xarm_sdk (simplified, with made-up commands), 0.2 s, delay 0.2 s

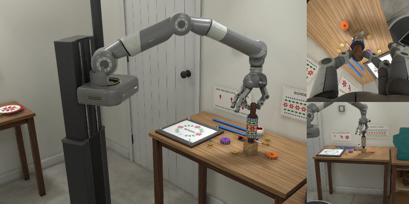R 713 315 266, 0 0 -100, -89 -46 0, 25, tips 0 -25 175, 30 94 177, 0 22 177, -30 95 176. Base. Camera 861 -1340 853, -37 87 -33, 93 38 -3
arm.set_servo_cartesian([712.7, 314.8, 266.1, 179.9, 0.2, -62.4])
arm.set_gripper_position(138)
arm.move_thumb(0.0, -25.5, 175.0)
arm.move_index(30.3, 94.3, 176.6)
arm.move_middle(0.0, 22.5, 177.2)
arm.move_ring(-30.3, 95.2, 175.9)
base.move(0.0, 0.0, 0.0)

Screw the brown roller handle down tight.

arm.set_servo_cartesian([713.0, 314.9, 266.2, 179.9, 0.2, -56.9])
arm.set_gripper_position(165)
arm.move_thumb(0.0, -28.5, 175.1)
arm.move_index(30.3, 94.1, 176.7)
arm.move_middle(0.0, 25.5, 177.6)
arm.move_ring(-30.3, 94.8, 176.0)
